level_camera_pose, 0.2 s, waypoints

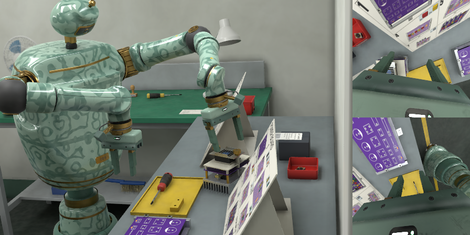R -198 580 1446, -1 100 0, -93 -1 37, 42. L 114 553 1545, 19 98 -6, -81 12 -57, 86. Base. Camera 754, -2 29 96, 100 8 0
R451645611499600500407499537042 L528638636519598494419512443086 B500500500

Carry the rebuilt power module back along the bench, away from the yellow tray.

R451645612499600500407499537042 L529638636 B478540473
